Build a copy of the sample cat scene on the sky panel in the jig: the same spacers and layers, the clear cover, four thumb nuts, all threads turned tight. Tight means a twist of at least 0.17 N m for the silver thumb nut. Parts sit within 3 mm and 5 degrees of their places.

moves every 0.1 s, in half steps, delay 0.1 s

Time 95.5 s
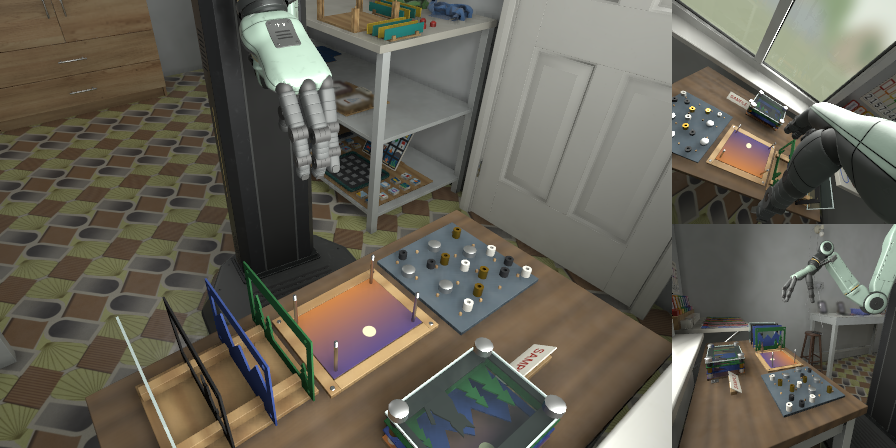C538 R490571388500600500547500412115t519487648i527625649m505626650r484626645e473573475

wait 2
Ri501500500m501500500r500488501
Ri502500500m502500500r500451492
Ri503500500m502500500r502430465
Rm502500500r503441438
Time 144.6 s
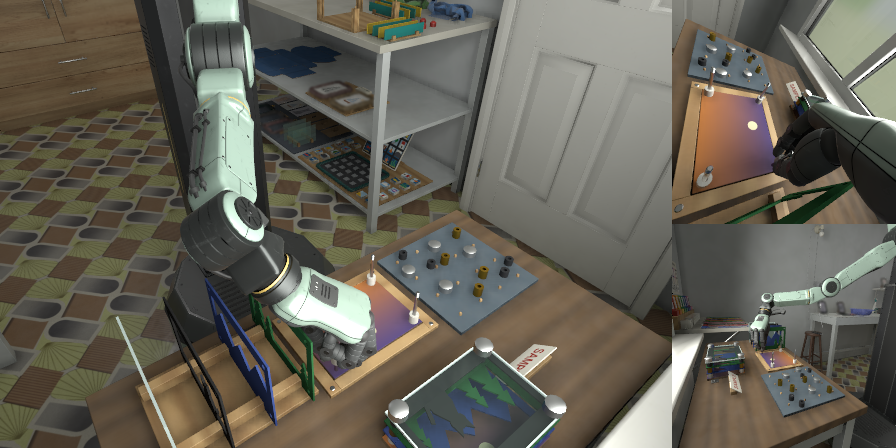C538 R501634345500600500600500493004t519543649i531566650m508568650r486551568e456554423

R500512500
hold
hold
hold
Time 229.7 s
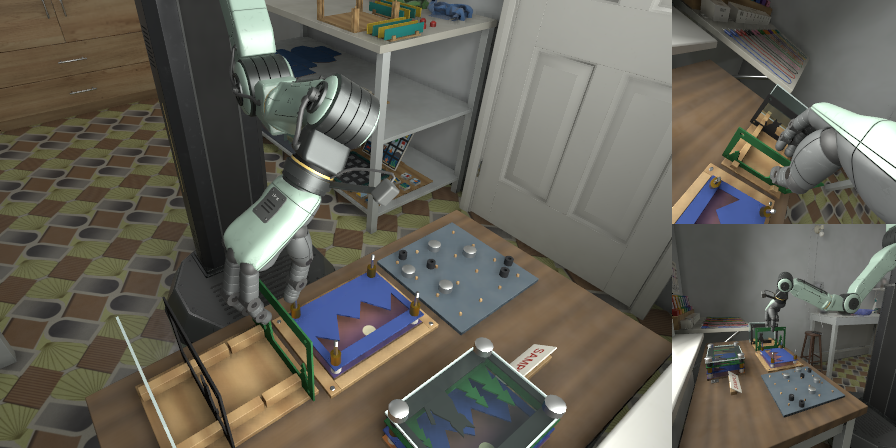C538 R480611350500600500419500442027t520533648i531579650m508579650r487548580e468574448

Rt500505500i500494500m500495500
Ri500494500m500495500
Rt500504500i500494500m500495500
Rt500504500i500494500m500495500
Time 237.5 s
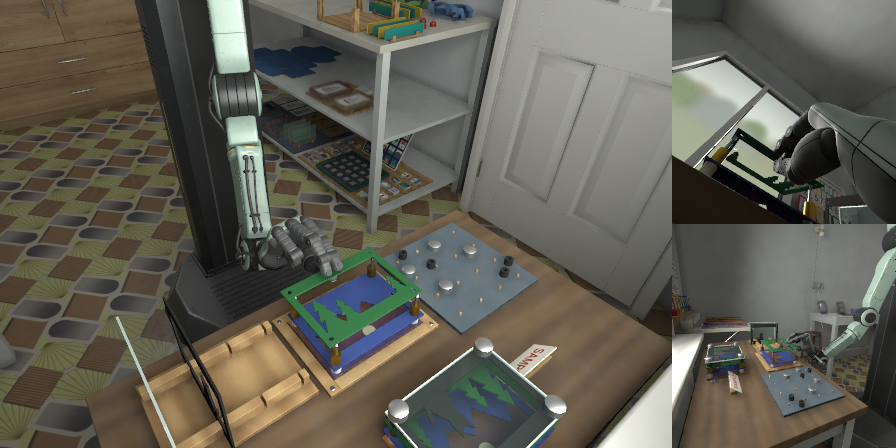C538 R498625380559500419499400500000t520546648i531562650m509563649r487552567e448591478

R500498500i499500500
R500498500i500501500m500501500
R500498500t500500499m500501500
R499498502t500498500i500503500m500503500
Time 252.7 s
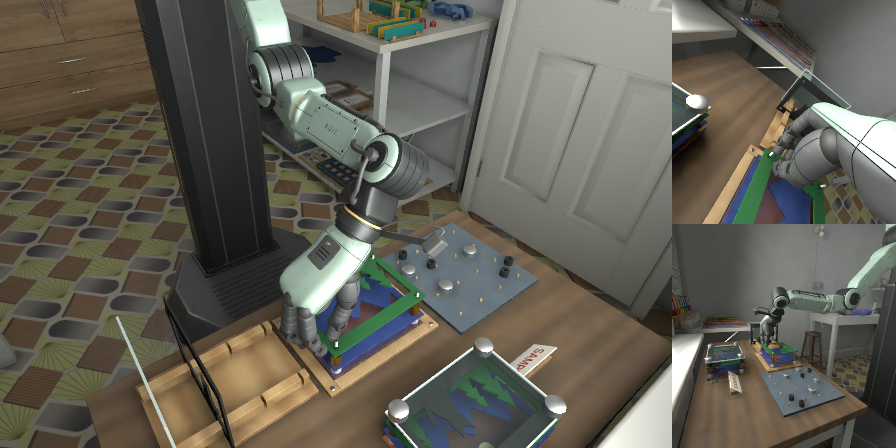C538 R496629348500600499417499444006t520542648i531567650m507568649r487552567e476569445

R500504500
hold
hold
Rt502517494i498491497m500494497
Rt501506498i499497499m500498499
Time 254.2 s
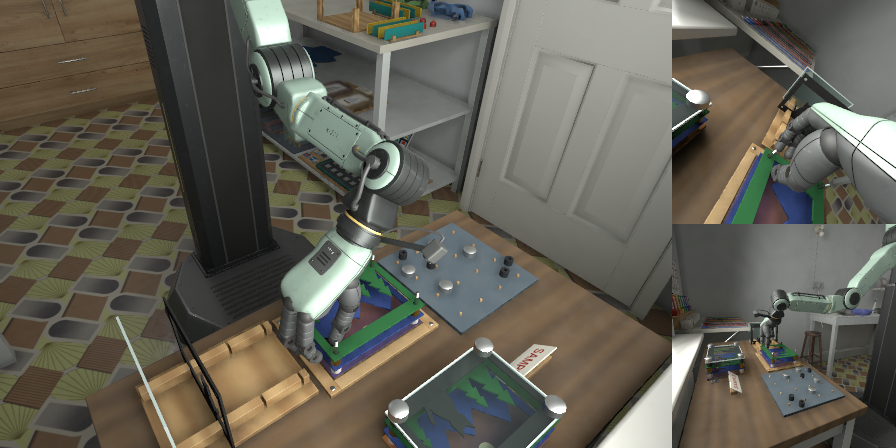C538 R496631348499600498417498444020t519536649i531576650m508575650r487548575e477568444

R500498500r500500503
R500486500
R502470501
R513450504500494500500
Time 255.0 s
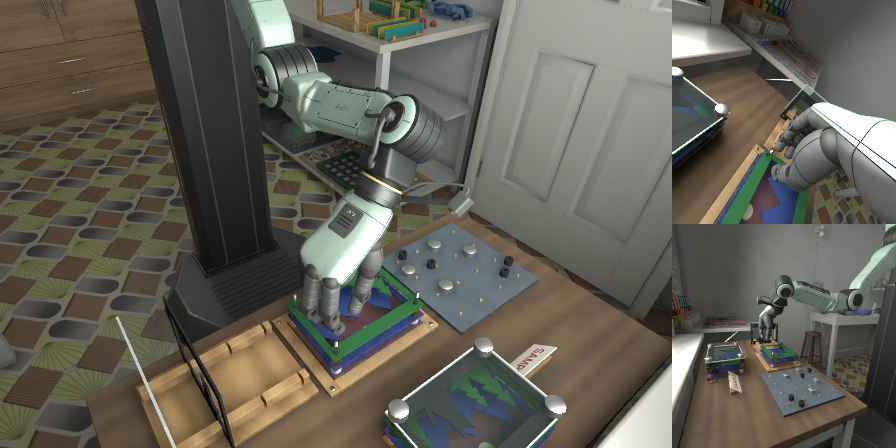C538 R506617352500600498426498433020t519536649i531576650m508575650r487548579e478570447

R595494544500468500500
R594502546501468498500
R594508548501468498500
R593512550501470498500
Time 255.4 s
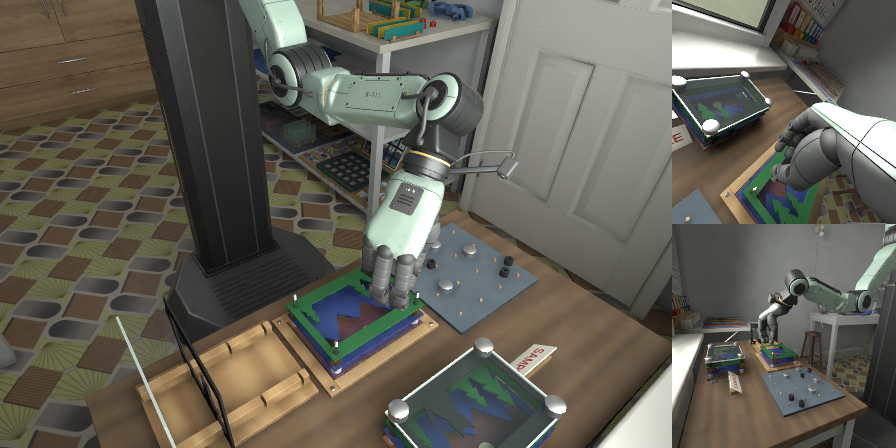C538 R527616361500600499445499416020t519536649i531576650m508575650r487548579e484571454

R593514551503470499500
R591518551502470501500
R588520552500470500500
R588522554501470498500
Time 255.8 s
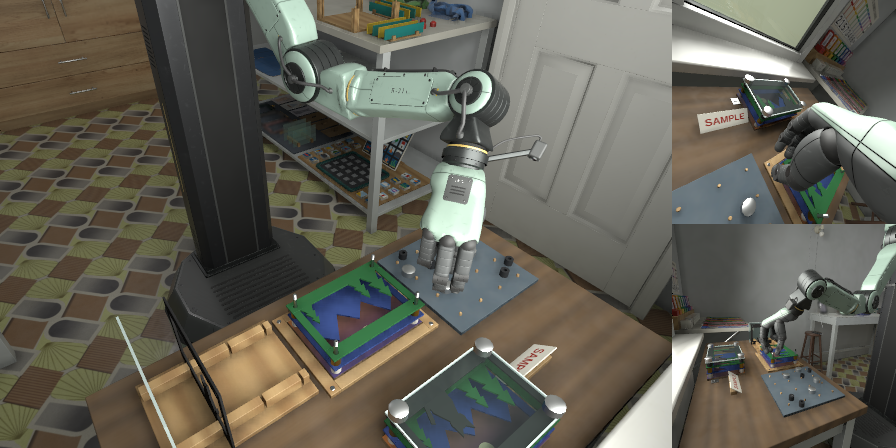C538 R548620373499600499466499406020t519536649i531576650m508575650r487548579e490572460

R587522556501470498500
R584524557501468498500
R580528558501468498500
R572528557501468498500
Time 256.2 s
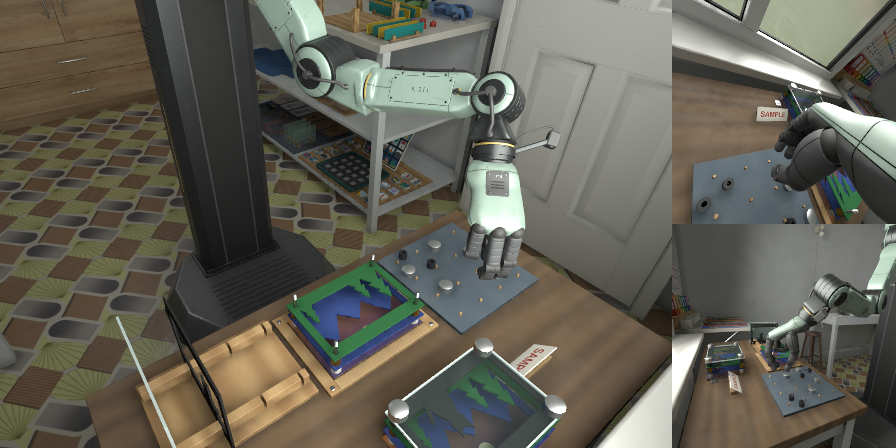C538 R567625386499600499489499401020t519536649i531576650m508575650r487548579e495571465

R558526553501470498500
R538520540501478498500
R519512525501486498500
hold
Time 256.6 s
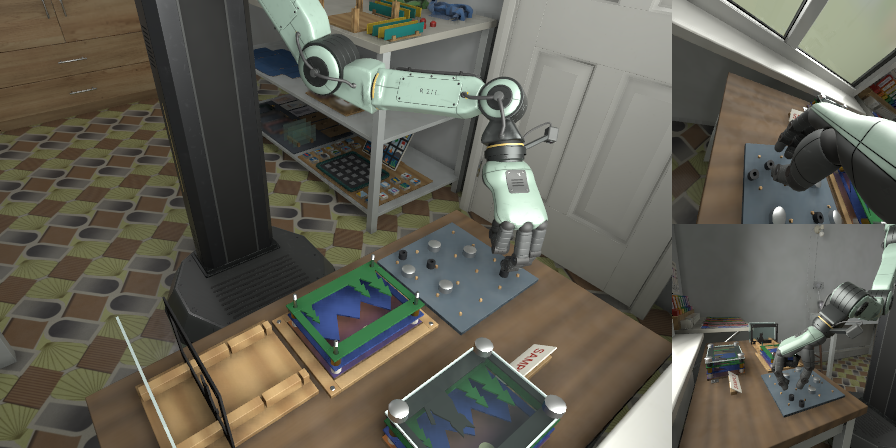C538 R578630396500600500509500400020t519536649i531576650m508575650r487548579e498572470

hold
R500500500
hold
hold
hold
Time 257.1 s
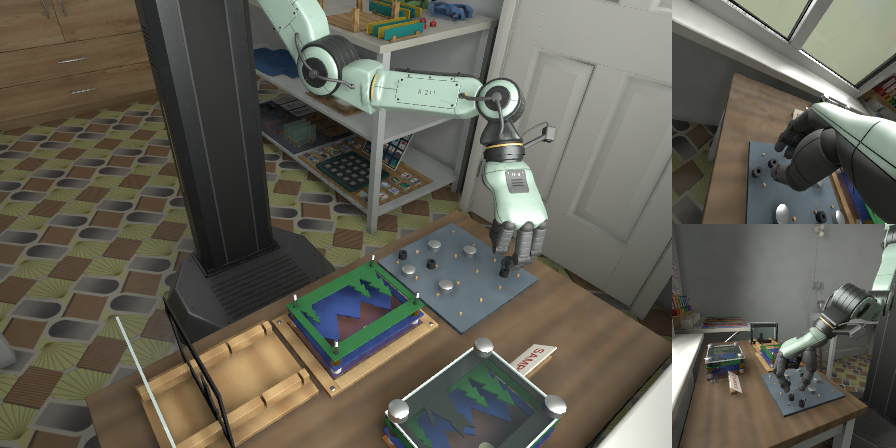C538 R578631397500600500510500401020t519536649i531576650m508575650r487548579e497572471

R501506498
R501516496
R499526496
R499530496
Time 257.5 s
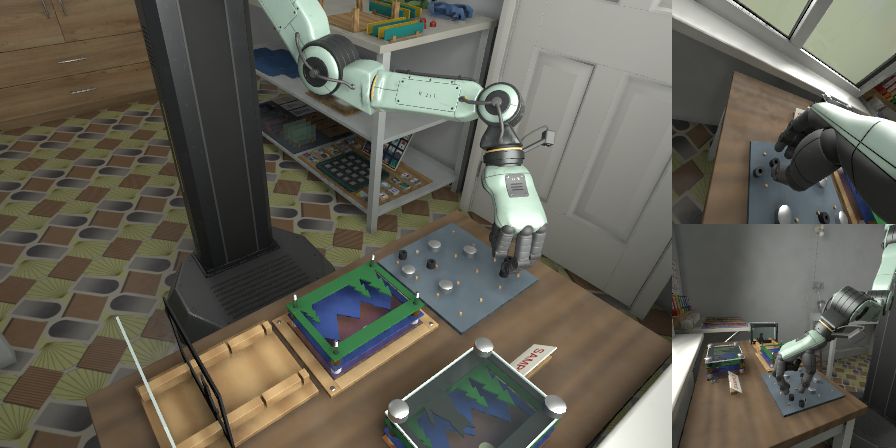C538 R579633396500600500510500401020t519536649i531576650m508575650r487548579e497572471

R501526498
R500518500500500500500
R500510500
hold
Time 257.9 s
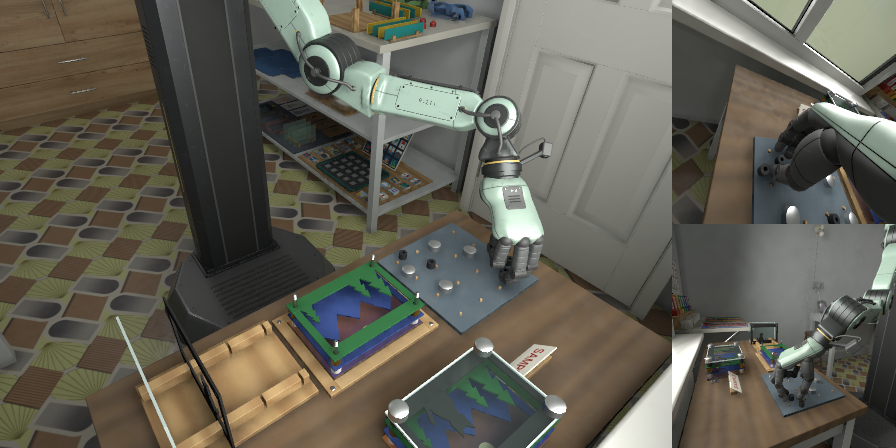C538 R579638396500600500510500401020t519536649i531576650m508575650r487548579e498571470

hold
Rt500502500i500497500m501499500
Rt500505500i500494500m501496500
Ri500494500
Rt500505500i500494500m500495500
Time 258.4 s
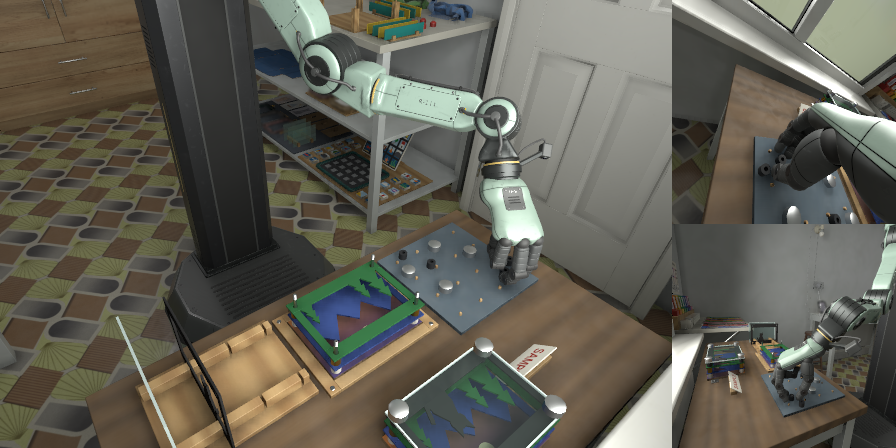C538 R579638396500600500510500401016t519538649i531573650m508574650r487548579e498571470

Rt500504500i500494500m500495500
Rt500504500i500494500m500495500
Rt500501500i500497500m500499500
Rt501506498i499498499m499498499r500500499
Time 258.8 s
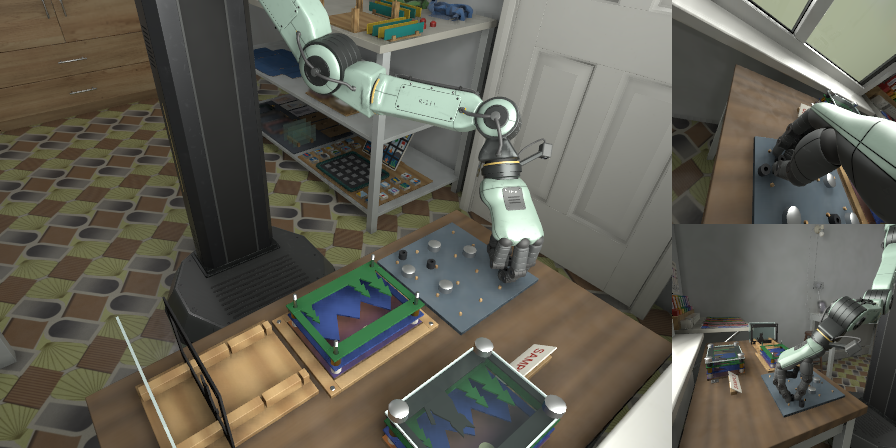C538 R579638396500600500510500401007t519542649i531566651m509569650r487548579e498571470

Rt501511496i498496497m499496497r500500497
Rt501510497i499497498r500500496
Rt501509497i499495498m500495498
Rr500500497
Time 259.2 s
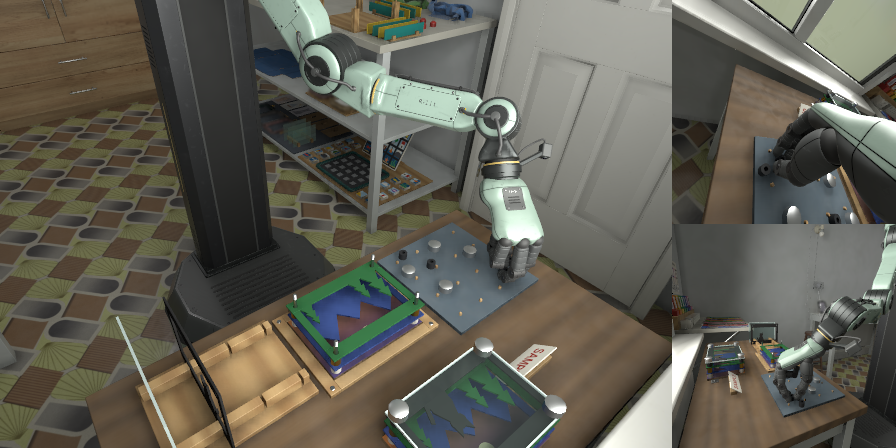C538 R579638396500600500510500401005t520544648i531567650m508569649r487548577e498571470

Rr500500497
Rr500500497
Rr500501497
hold
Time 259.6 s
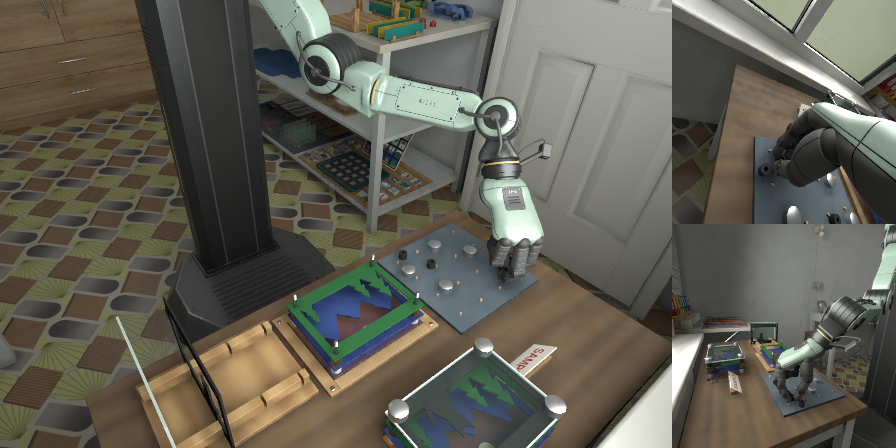C538 R579638396500600500510500401005t520543648i531566650m508569650r487548573e498571470

R500498500r500501497
R498488499
R494476500
R471468499t500509498r500501498
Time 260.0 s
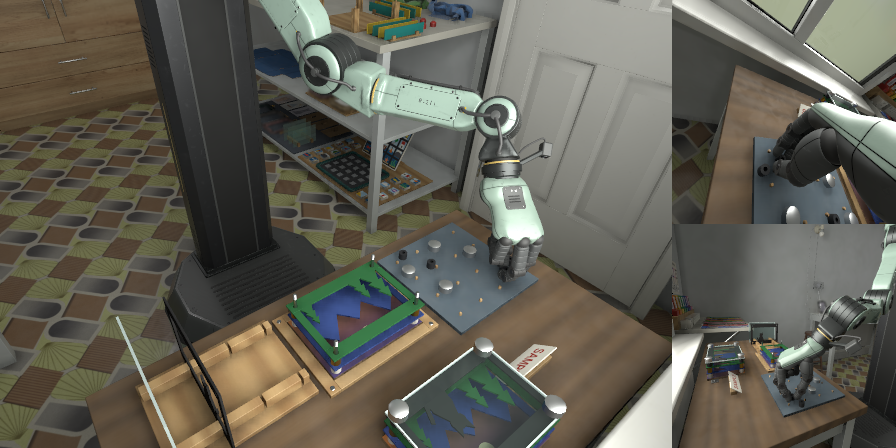C538 R579637396500600500510500401005t520543648i531566650m508569650r487550569e498572470

R444464496
R420464493t500510497i499494498r500502499
R410466492t501512496m499494497
R406470490t501513496i499494498m499493497
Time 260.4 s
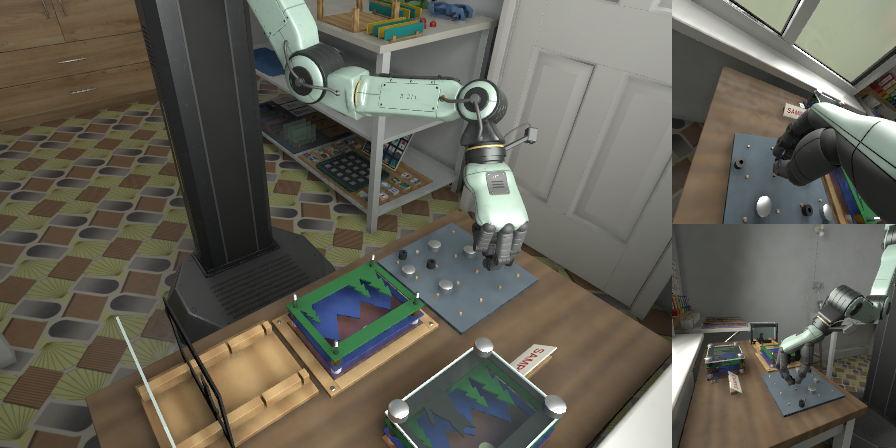C538 R568629395500600500510500401005t519543649i531566650m508569650r487551567e488578473

R404472490
R404474492
R402474491
R402478491
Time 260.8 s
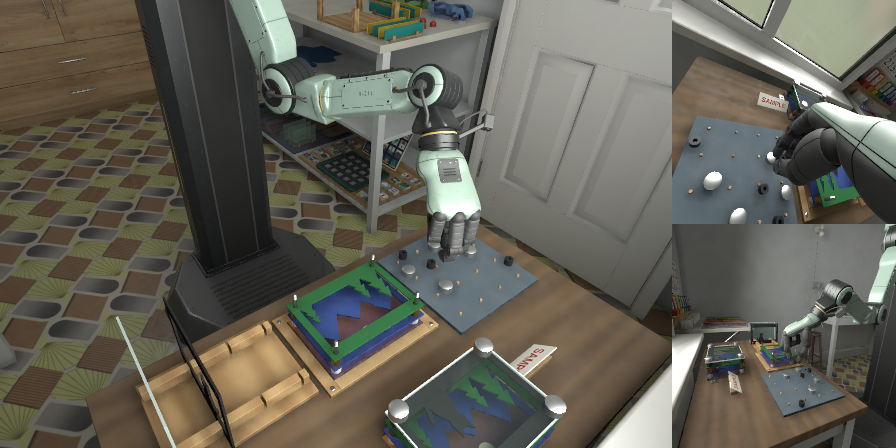C538 R547623393501600500510499401002t520545648i531564649m507569650r487552568e475586477

R402482491
R410486492
R422488493
R443494494
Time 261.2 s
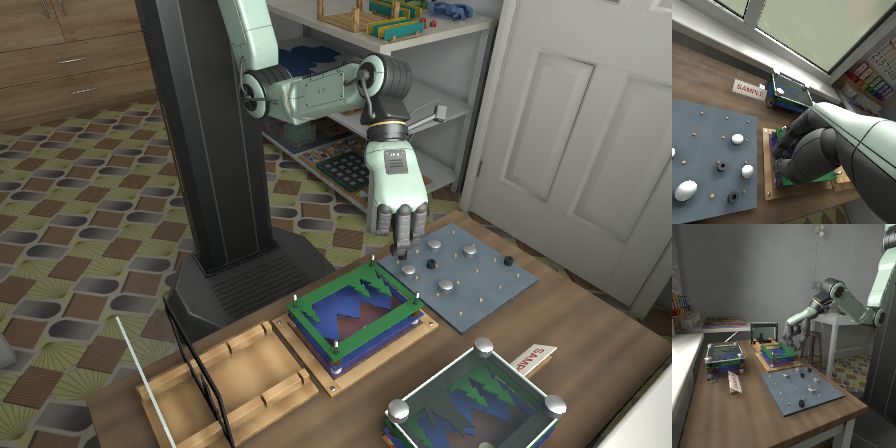C538 R526618391501600500510500401002t520545648i531564649m507569650r487552568e463590481

R466498495
R486500498t500509497i499497499
R496500499t499507498i499498499m500493497
R500500500
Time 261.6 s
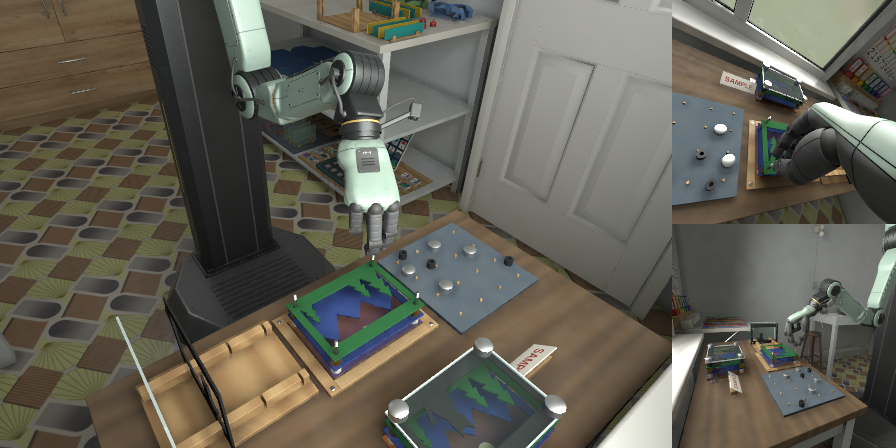C538 R517617390500600500511500401002t520545648i531564649m507569650r487552568e459591483

hold
Ri499498500
hold
hold
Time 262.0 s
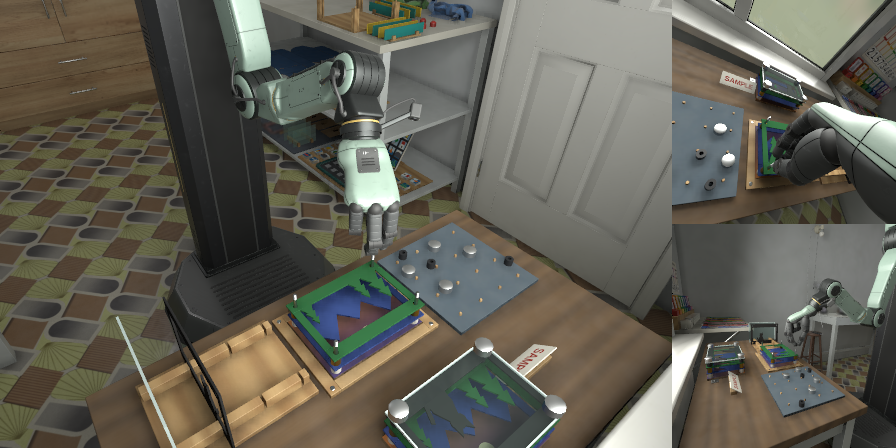C538 R517617390500600500510500401003t519545648i531564649m507569650r487552568e459591483

R499508502
R499518502
R499522502
R500522500
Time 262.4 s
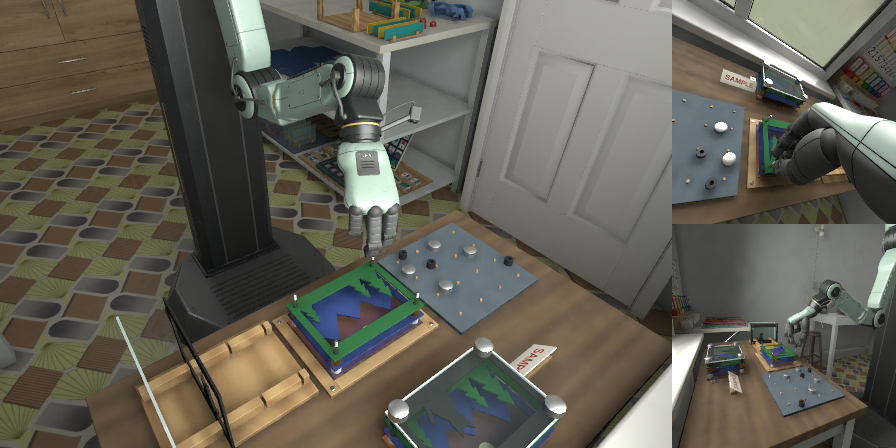C538 R517619390500600500510500401003t519545648i531564650m507569650r487552568e459591483

R500524500
R500528500
R499526502
R500520500
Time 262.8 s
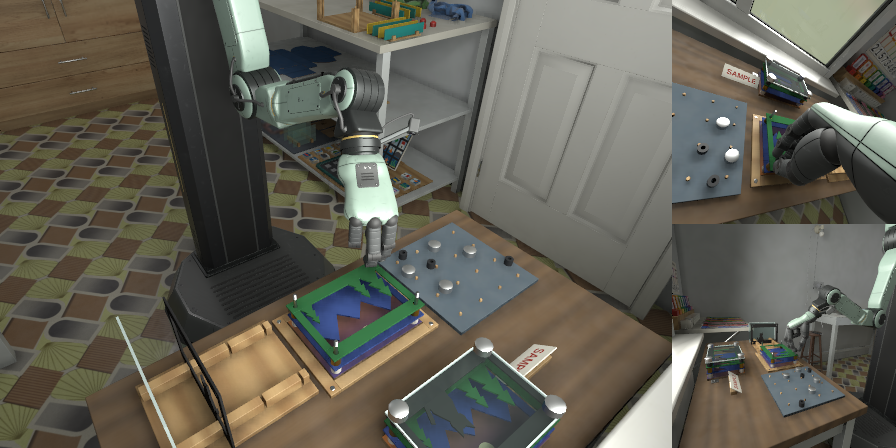C538 R517625391500600500510500401003t519545648i531564650m507569650r487552568e458592484

R500510500
hold
R500500500
hold
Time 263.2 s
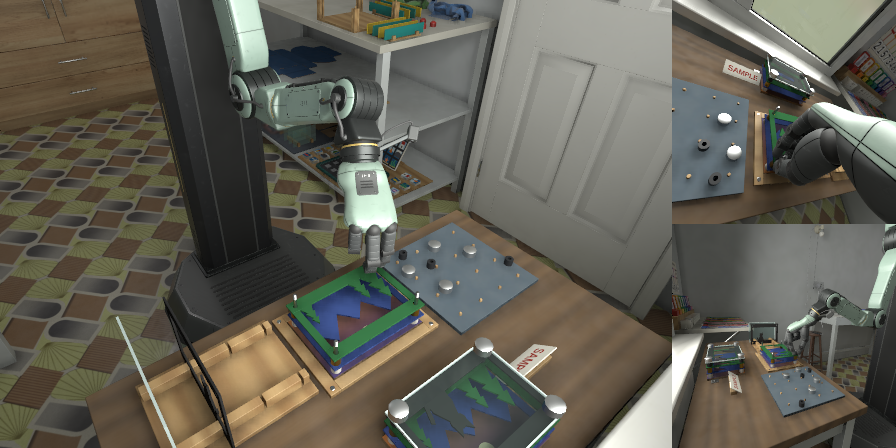C538 R517628391500600500510500401003t519545648i531564650m507569650r487552568e457592485

Rt499505498i499498499m500495498
Rt500502500i500499500m500498500
Rt500499500i500501500m500501500
hold
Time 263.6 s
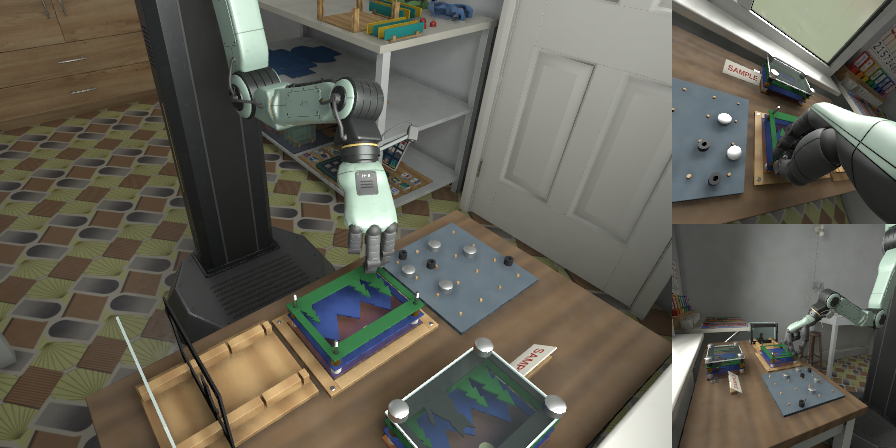C538 R517628391500600500510500401004t519544648i531564650m507570650r487552568e457592485

Rt500499500i500502500
Rm500501500
Rt500497500i500504500m500503500
Rt500494500i500511500m500508500r500499503
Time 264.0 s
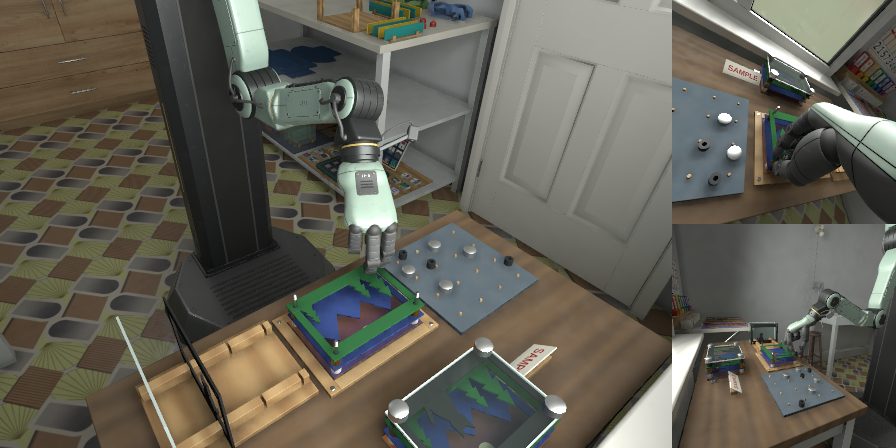C538 R517628391500600500510500401006t519543649i531565650m507571650r487552568e457592485

Ri500513500m501508499r500499506
Ri500507500m501503500r500499506
Ri500501500m501498500r500499506
Rr500498505
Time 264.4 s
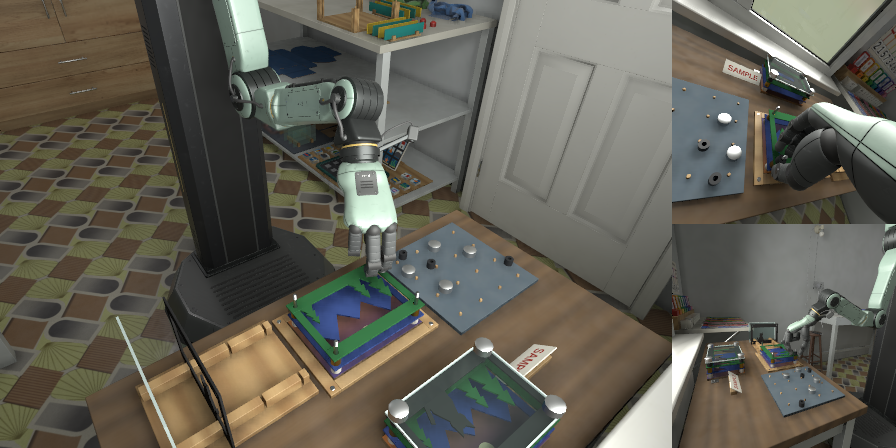C538 R517628391500600500510500401022t519537649i531577650m508579650r487551573e457592485

Rr500498505
hold
R500498500
R500488500
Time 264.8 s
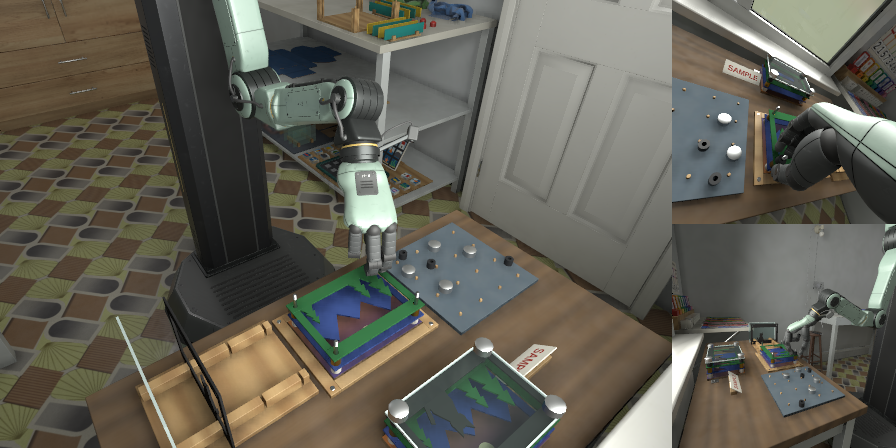C538 R517628391500600500510500401020t519537649i531576650m508576650r487548579e457592485

R502476501500498500500
R509470499500488500500
R515470499500478500500
R524482504500466500500
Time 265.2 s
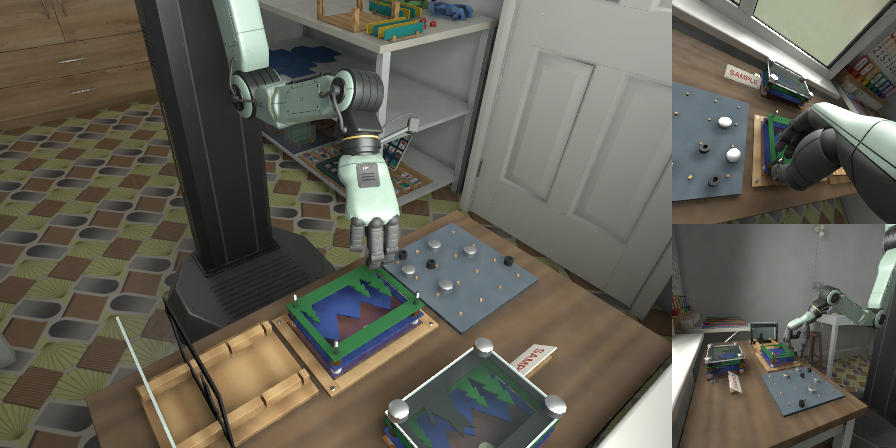C538 R518623391500600500514500401020t519537649i531576650m508576650r487548579e458592484

R532496511500456500500
R536504520500450500500
R534510526500446500500
R532516531501446498500
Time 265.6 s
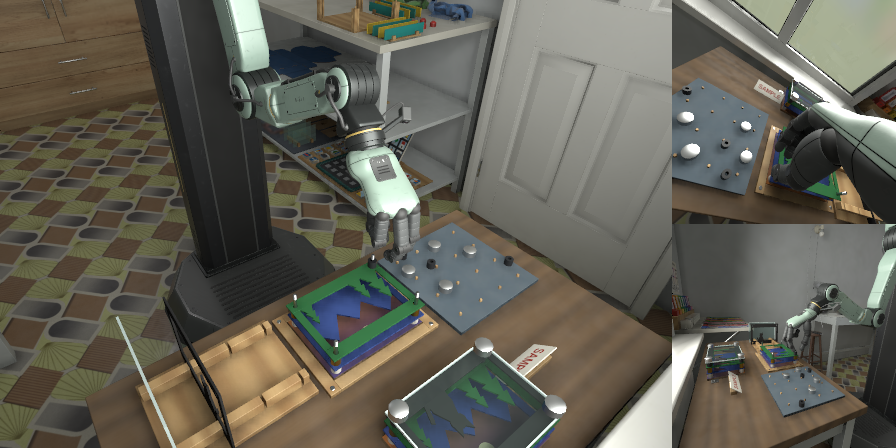C538 R524621393499600499545500411020t519537649i531576650m508576650r487548579e458591483

R529520535503446499500
R524524537503448499500
R519526538501452498500
R510524535500460500500
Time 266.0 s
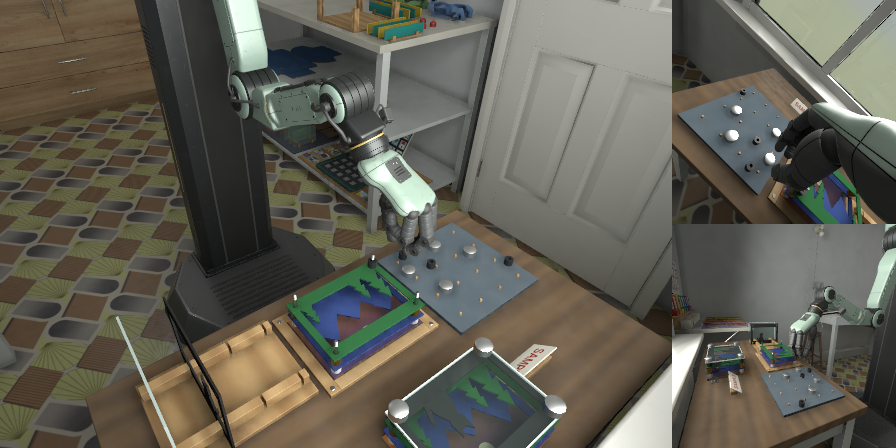C538 R531625400500600500577500436020t519537649i531576650m508576650r487548579e457592483

R503520530500468500500
R499514523503478499500
R498510514503488499500
R500506506
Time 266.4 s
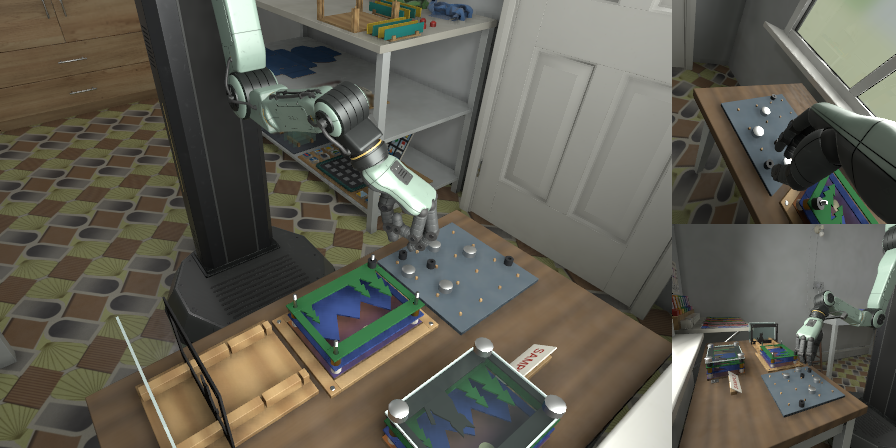C538 R532630407500600499590500457020t519537649i531576650m508576650r487548579e456592484

hold
hold
hold
hold
R500508500
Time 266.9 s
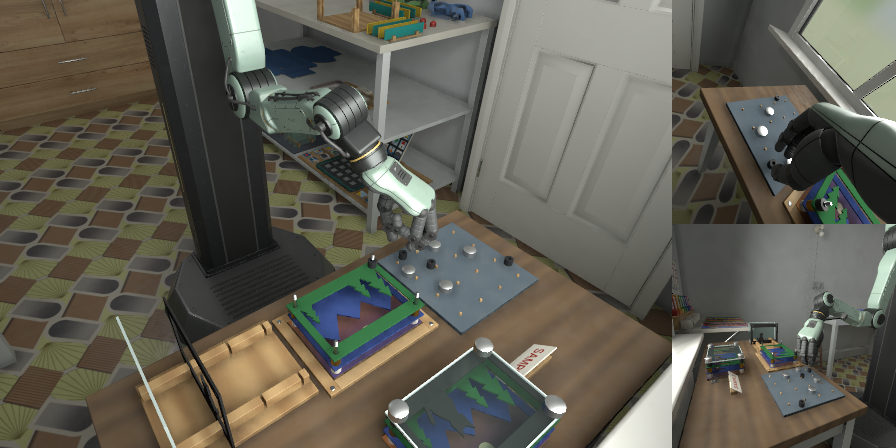C538 R532630408500600500591500459020t519537649i531576650m508576650r487548579e455592485

R502516501
R502526501
R502530501
R500526500
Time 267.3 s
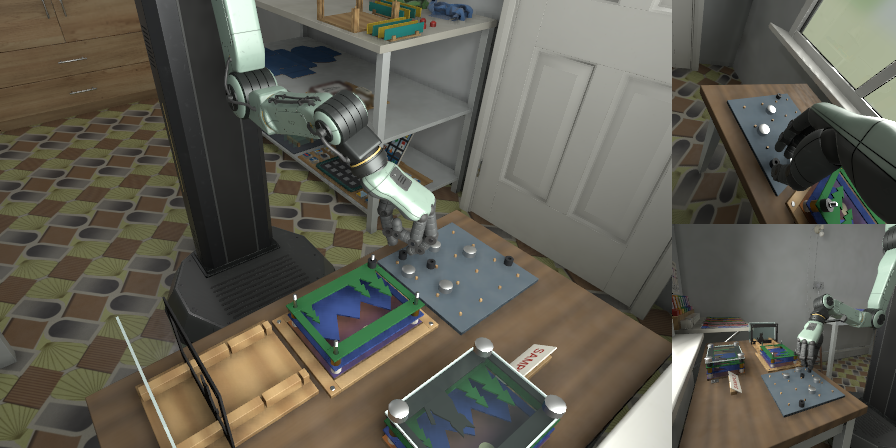C538 R533634408500600500591500459020t519537649i531576650m508576650r487548579e455592485

R500520500
hold
R500502500
hold
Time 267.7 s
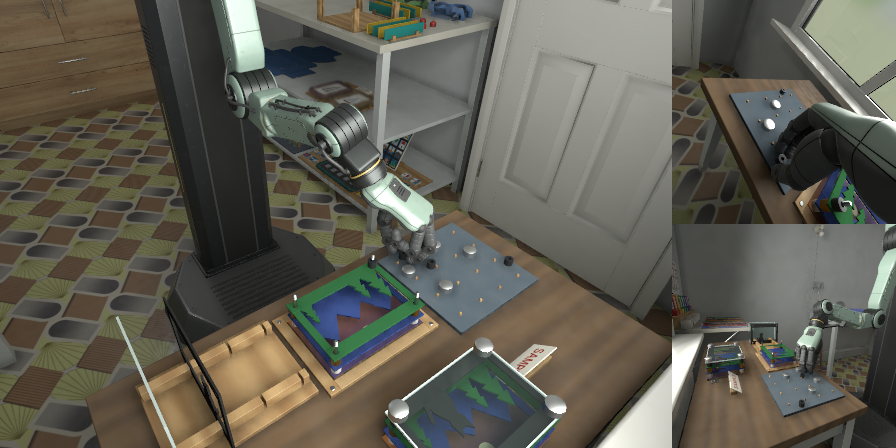C538 R533638408500600500591500459020t519537649i531576650m508576650r487548579e455592486

Rt500504500i500497500m500496500
Rt500505500i500496500m500495500
R500500500t500505500i500495500m500495500
Rt500505500i500495500m500495500
Rt500505500i500495500m500495500
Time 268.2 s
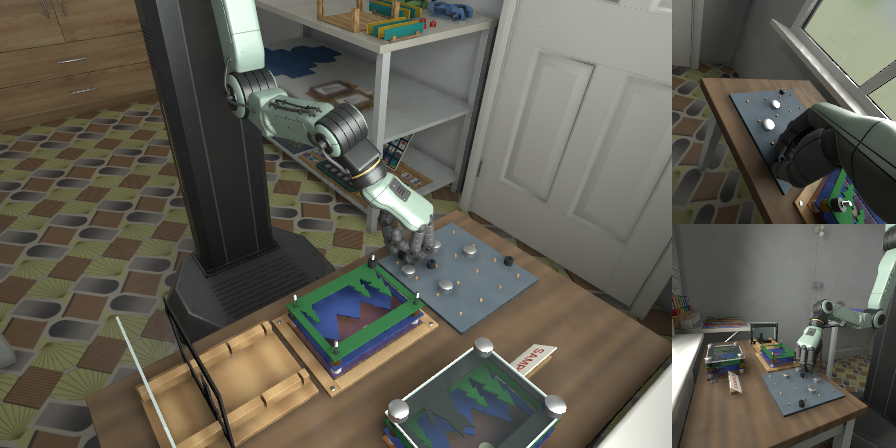C538 R533638407500600500591500459011t519541649i531572650m508571650r487548579e455592486

Rt500500499i500495500m500499500
Rt500499499
Rt500506498i499498499m500496498
Rt501512497i499498498m499494497r500500497
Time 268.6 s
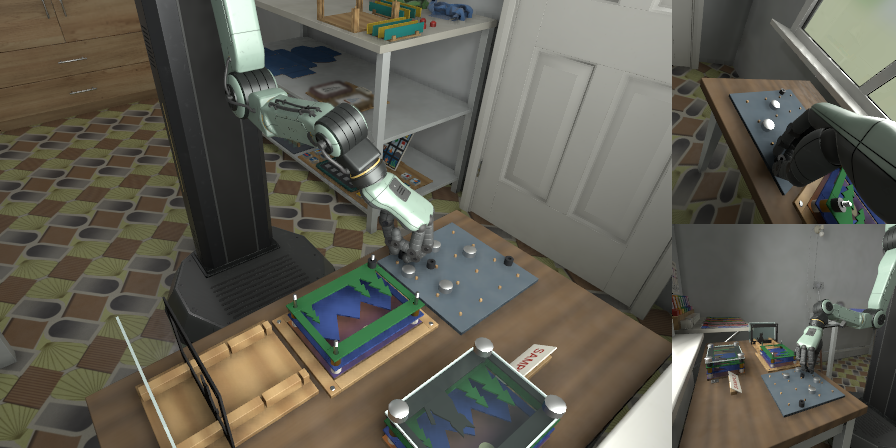C538 R533638407500600500591500459008t519541649i531567650m508569650r487548579e455592486

Rt501512497i499498499m499495498r500500496
Ri499497499
Rt501509498i499496499m500495498r500500497
Rr500500497
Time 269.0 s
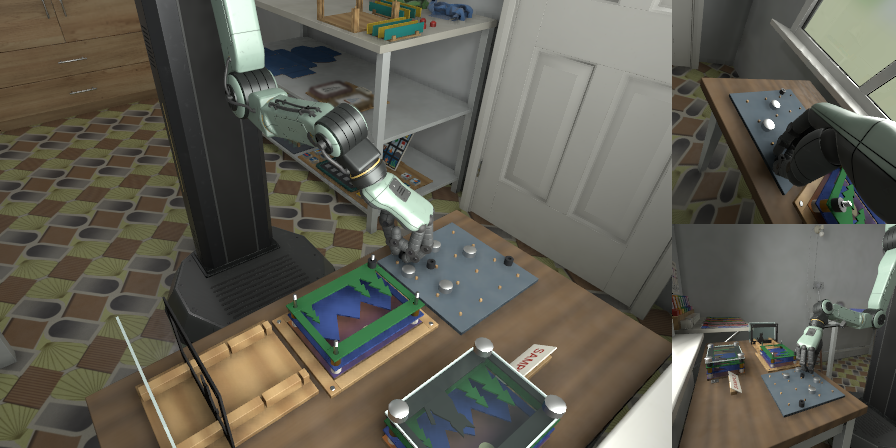C538 R533638408500600500591500459005t520544648i531569650m508568650r487548576e455592486

Rr500500497
Rr500501497
Rt500509497r500501497
R500494500
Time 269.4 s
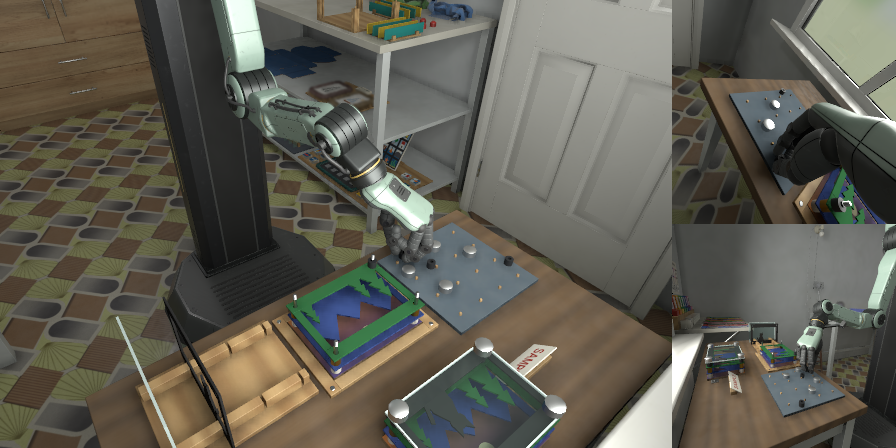C538 R533638408500600500591500459005t520544649i531568650m508568650r487549572e455592486

R500480500r500501497
R490460491
R475442479
R457434465i499495498r500502499
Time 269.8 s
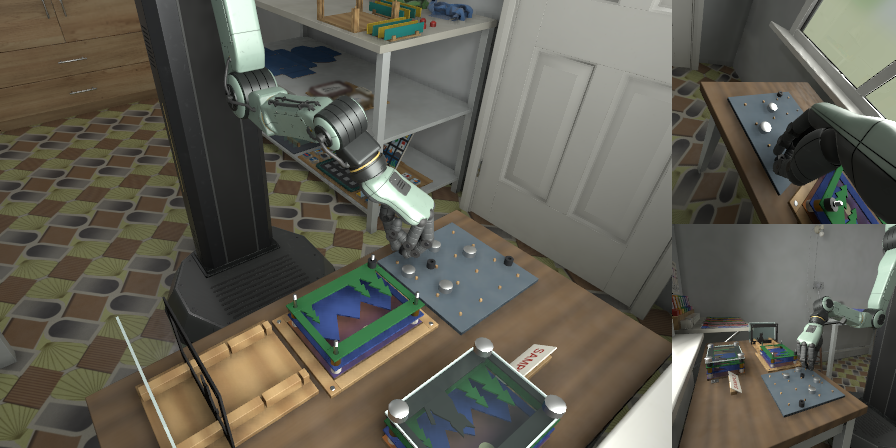C538 R532634407500600500591500459005t520544648i531568650m508568650r487550569e455592485

R442436452t500510497i499494498m500494498
R433444442t500512496m500493497
R426456436
R423466433t501512496m499493497
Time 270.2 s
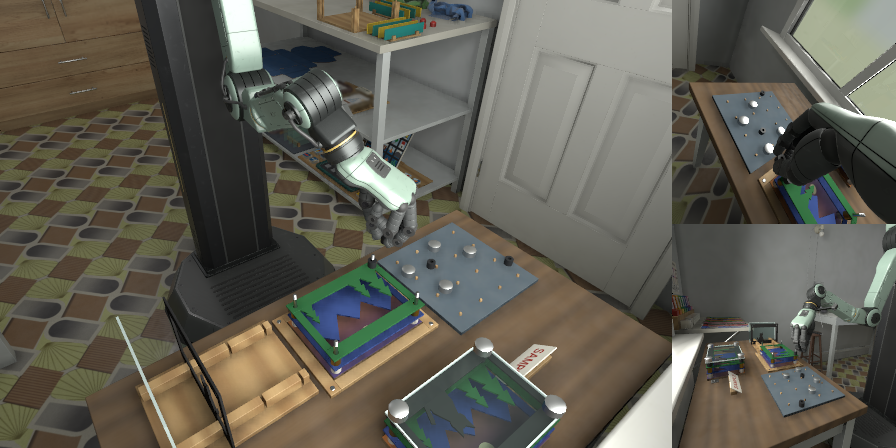C538 R520620397501600500591499459005t519544648i531568650m508568650r487552567e455591478

R421474432
R419484433
R419492431
R423502435
